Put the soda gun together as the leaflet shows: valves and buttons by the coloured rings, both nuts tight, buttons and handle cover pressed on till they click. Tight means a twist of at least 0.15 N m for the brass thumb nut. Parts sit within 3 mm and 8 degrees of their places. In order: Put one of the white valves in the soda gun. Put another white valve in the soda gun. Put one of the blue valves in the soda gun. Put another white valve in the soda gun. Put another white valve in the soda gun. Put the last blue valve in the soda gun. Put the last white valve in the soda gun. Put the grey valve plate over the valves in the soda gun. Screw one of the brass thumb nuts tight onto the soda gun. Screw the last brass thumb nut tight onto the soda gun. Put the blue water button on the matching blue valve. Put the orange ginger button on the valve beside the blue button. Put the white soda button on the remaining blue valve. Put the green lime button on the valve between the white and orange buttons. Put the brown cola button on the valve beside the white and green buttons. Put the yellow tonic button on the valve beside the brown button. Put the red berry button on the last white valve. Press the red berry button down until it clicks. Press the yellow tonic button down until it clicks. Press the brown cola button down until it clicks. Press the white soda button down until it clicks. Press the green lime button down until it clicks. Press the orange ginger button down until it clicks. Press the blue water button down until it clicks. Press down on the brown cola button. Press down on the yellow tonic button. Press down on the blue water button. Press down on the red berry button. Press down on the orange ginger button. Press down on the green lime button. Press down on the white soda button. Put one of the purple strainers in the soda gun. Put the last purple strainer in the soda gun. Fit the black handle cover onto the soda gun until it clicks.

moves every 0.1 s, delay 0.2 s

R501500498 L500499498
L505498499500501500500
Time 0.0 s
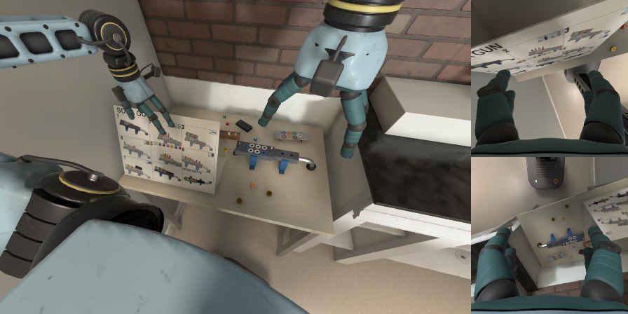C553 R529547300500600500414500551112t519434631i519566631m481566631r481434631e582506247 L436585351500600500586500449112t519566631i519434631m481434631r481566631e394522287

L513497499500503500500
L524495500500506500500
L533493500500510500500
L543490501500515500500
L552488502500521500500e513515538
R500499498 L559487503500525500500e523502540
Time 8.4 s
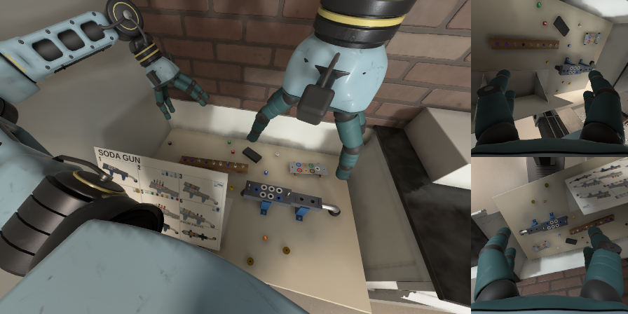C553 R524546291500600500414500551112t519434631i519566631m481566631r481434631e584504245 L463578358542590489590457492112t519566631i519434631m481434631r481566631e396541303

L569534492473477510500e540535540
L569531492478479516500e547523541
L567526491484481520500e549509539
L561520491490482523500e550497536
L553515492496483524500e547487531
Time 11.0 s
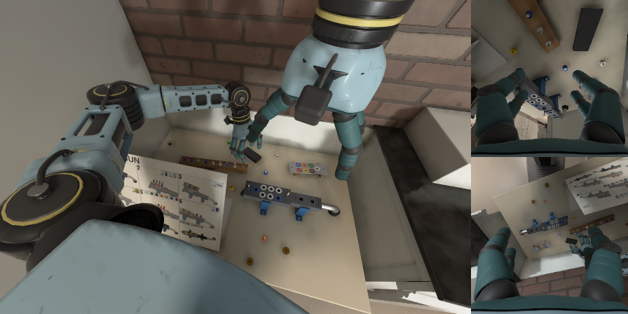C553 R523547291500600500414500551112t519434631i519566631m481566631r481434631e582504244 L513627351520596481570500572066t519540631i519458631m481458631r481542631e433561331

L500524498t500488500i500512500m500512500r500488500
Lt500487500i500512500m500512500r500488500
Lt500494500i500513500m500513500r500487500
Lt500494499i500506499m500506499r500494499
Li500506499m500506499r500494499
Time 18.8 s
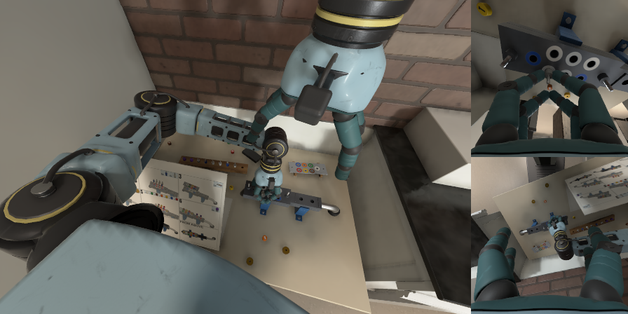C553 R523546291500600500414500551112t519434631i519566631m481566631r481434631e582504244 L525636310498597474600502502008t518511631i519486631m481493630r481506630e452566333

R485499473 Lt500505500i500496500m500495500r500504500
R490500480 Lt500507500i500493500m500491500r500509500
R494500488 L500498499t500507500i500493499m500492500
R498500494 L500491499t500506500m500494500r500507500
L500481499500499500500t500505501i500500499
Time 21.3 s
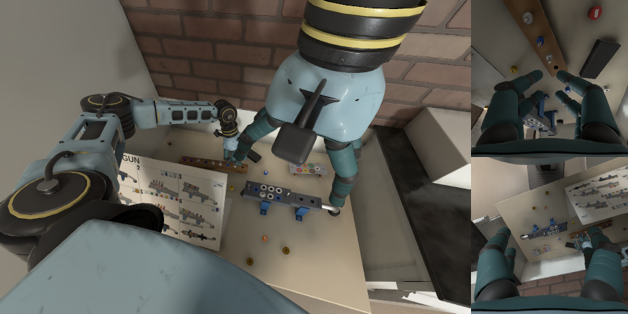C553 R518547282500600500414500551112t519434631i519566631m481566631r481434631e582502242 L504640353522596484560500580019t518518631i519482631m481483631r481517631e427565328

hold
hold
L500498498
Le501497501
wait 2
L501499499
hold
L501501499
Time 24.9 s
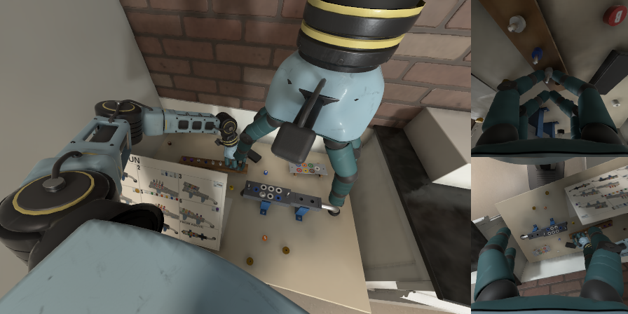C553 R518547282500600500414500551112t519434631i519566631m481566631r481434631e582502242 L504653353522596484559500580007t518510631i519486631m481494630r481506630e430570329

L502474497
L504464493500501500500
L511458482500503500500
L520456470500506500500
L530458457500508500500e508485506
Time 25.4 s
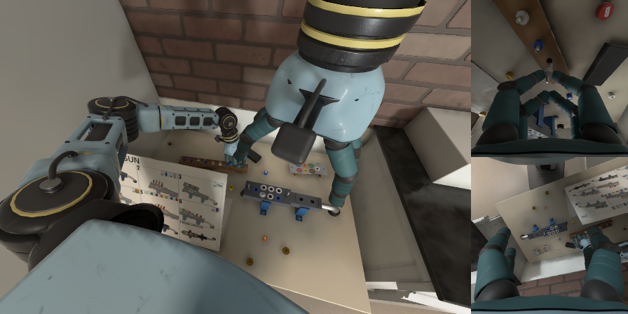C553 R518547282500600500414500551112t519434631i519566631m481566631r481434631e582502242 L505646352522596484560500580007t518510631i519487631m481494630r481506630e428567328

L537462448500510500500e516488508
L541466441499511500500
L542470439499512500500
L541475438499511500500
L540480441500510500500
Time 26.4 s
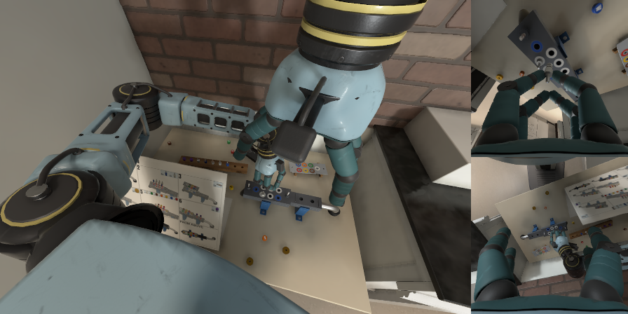C553 R518546282500600500414500551112t519434631i519566631m481566631r481434631e582502242 L531624315517596480577500564007t518510631i519487631m481494630r481506630e444561333

hold
hold
hold
L500500499
hold
hold
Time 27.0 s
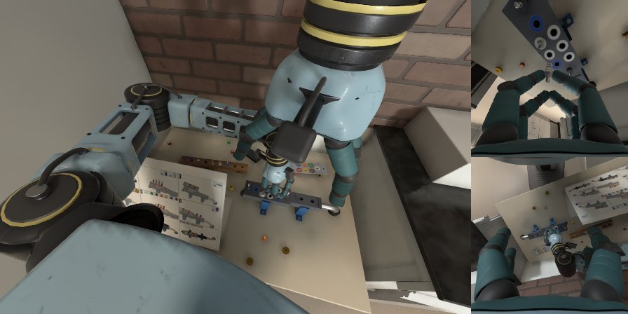C553 R518546282500600500414500551112t519434631i519566631m481566631r481434631e582502242 L534623309517596478578500563007t518510631i519487631m481494630r481506630e450562333

hold
hold
L500500500
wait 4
L501507498500500502500
L502514498499500504500
L502521498499500505500
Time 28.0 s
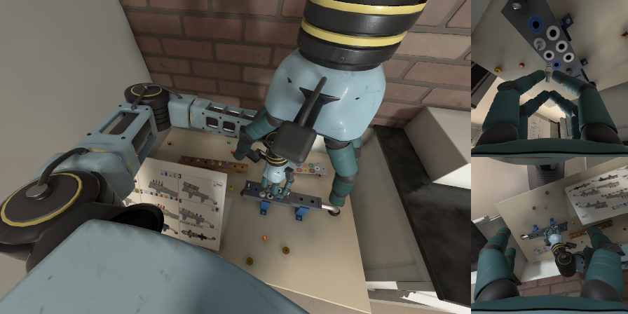C553 R518546282500600500414500551112t519434631i519566631m481566631r481434631e582502242 L534623309517596478578500563007t518510631i519487631m481494630r481506630e450562333

L502524498499500505500
L501524498
L500522499
L500518498
L500514499500500500500
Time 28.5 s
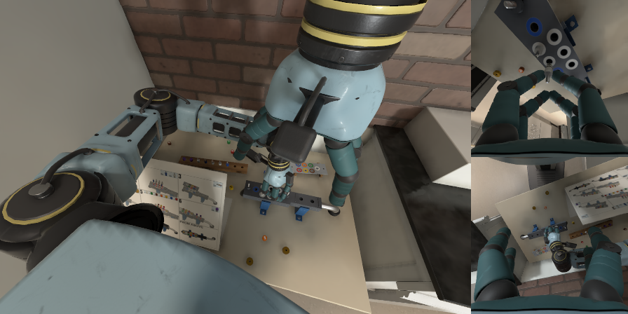C553 R518546282500600500414500551112t519434631i519566631m481566631r481434631e582502242 L535631309512597477578505563007t518510631i519487631m481494630r481506630e454565333

L500509499
hold
hold
hold
Lt500497499i500505499m500503499r500497499
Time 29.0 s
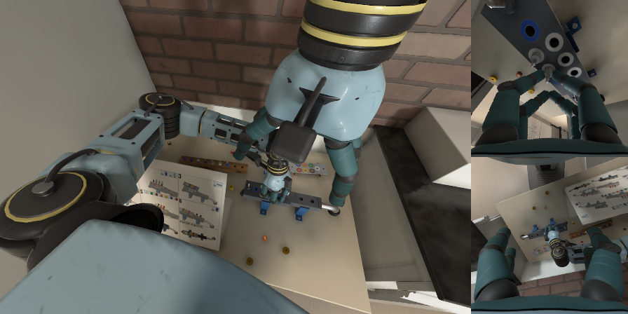C553 R518546282500600500414500551112t519434631i519566631m481566631r481434631e582502242 L535636309511597477578506563007t518510631i519486631m481494630r481506630e455567332

Lt500501500i500501500m500501500r500501500
Lt500502500i500498500m500498500r500502500
L500500499t500505500i500496499m500496500r500504500
Lt500508500i500494499m500491500r500508500
Lt500509500i500494499r500508500
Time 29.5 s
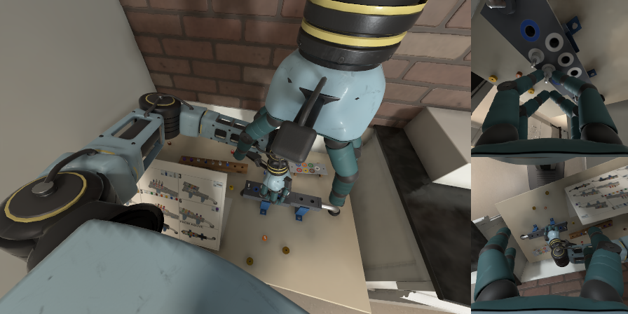C553 R518546282500600500414500551112t519434631i519566631m481566631r481434631e582502242 L535636309511597477578506563009t518510631i519485632m481493630r481508631e455567333

Lt500508501i500499500m500493501r500507501
Li500502500
Lt501504501
hold
L500500499r500501500
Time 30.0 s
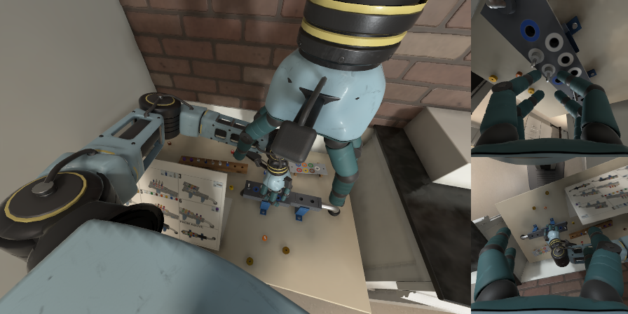C553 R518546282500600500414500551112t519434631i519566631m481566631r481434631e582502242 L535636309511597477578506563021t518519631i519481631m481483631r481517631e455567332

Lt500502501
L500495499t500501501
L500487499
L499476501500498500500t500499501e497485503
L496465503500495500500t500497500e491480504
L489463513501489500500e482481503
L478469525501482500500e468486501
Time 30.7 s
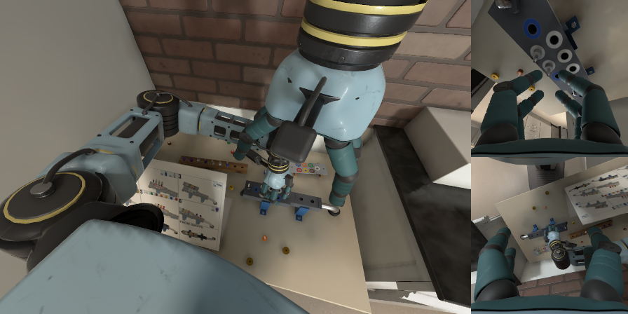C553 R518546282500600500414500551112t519434631i519566631m481566631r481434631e582502242 L535632309512597477577506563022t519520632i519482631m481483631r481518631e454566333

L468482538501474500500e455490498
L461496547502468499500e448495494
L458508551502464499500e448496491
L457516552502461499500
L457521551502459499500
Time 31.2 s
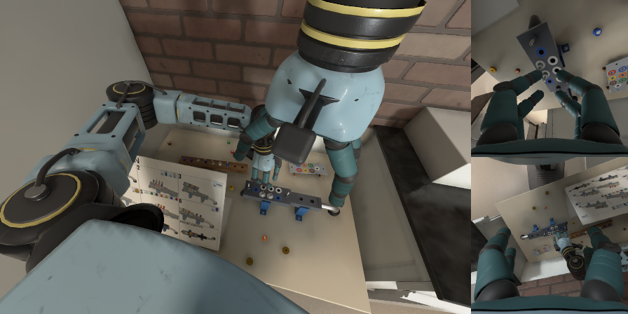C553 R518547282500600500414500551112t519434631i519566631m481566631r481434631e582502242 L527623320517597482560504580020t519518632i519482631m481483631r481518631e442560333

L458524550502459499500
L459524549502461499500
L460524547502464499500
L462523543502469499500
L465521538502474499500
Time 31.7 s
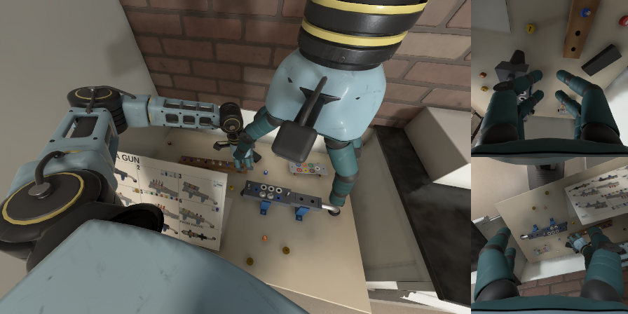C553 R518546282500600500414500551112t519434631i519566631m481566631r481434631e582502242 L510632342526597497505502600020t519518632i519482631m481483631r481518631e424561328

L471517532502481499500
L477513525501486499500
L484509517501491500500
hold
L497502503501498500500
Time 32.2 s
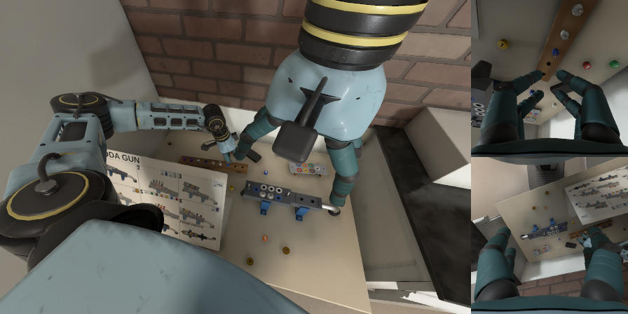C553 R518546282500600500414500551112t519434631i519566631m481566631r481434631e582502242 L498639357527596506475501597020t519518632i519482631m481483631r481518631e417562324

hold
L500499499
hold
hold
hold
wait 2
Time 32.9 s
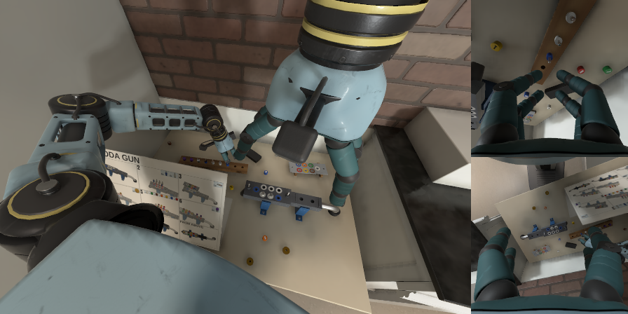C553 R518546282500600500414500551112t519434631i519566631m481566631r481434631e582502242 L496640358527596508473500596020t519518632i519482631m481483631r481518631e416562323

L501498498
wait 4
L500508499
L500517499
L500525499
L500527499
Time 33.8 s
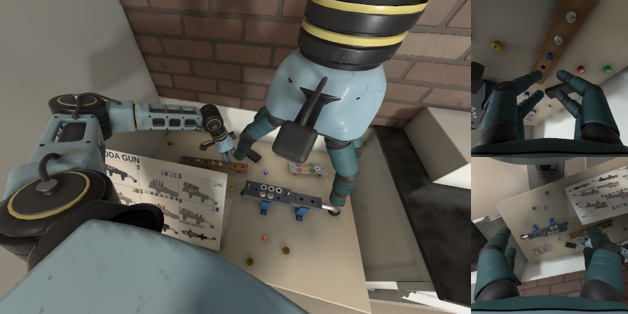C553 R518546282500600500414500551112t519434631i519566631m481566631r481434631e582502242 L496641358527596508472500596020t519518632i519482631m481483631r481518631e416562323

L500524499
L500521498
L500516498
L500512498
L500507499
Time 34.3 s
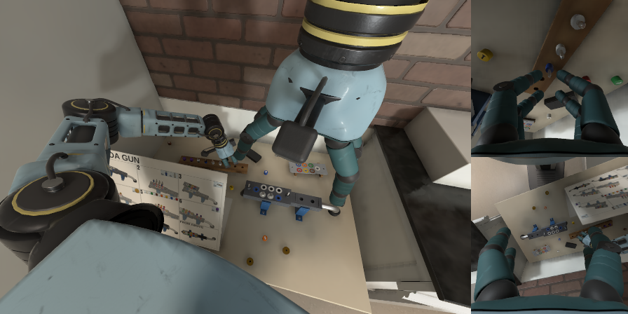C553 R518546282500600500414500551112t519434631i519566631m481566631r481434631e582502242 L496650358527596507473500596020t519518632i519482631m481483631r481518631e418566324

hold
hold
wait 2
Lt500495500i500505500m500505500r500494500
hold
Lt500494500m500506500
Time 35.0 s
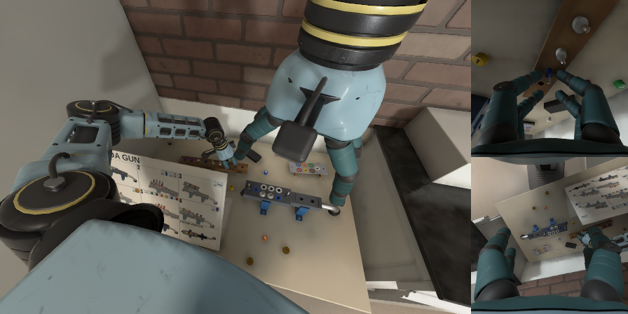C553 R518546282500600500414500551112t519434631i519566631m481566631r481434631e582502242 L496653359526596508473500596019t519517631i519482631m481483631r481518631e419567325

Lt500494500i500505500m500506500r500494500
Lt500494500i500505500m500505500r500494500
Lt500499500i500499500m500506500r500494500
Lt500497499i500502500m500503500
Lt500494497i500507497m500505497r500495497
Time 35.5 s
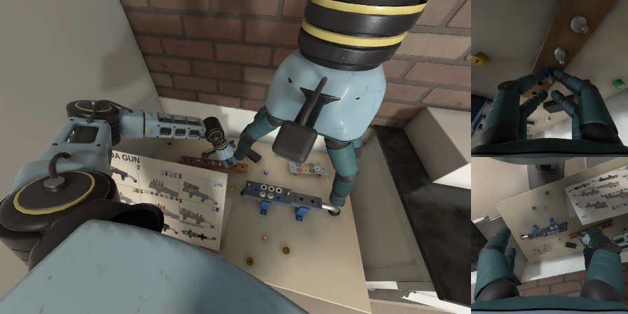C553 R518546282500600500414500551112t519434631i519566631m481566631r481434631e582502242 L496653359526596508473499596009t519512632i519487632m481491631r481510631e419567324

Lt500492497i500511496m500507496r500493496
Li500510496
hold
hold
L501494498e500495501
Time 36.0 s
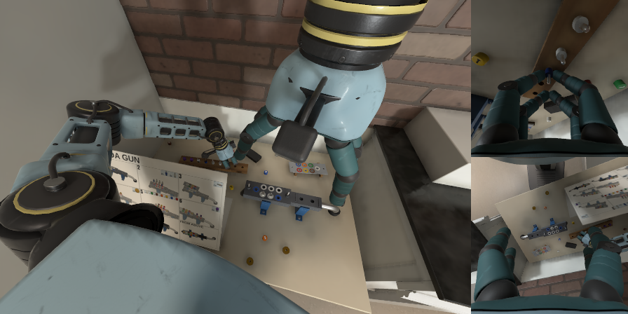C553 R518546282500600500414500551112t519434631i519566631m481566631r481434631e582502242 L496653359526596508473500596008t519511631i519487631m481494630r481506630e419567325

L501485498
L503472495
L506462490500501500500t500495498i500507497m500504498r500496498
L516457477500502500500t500496499i500506498m500503499r500497499
L526457463500504500500
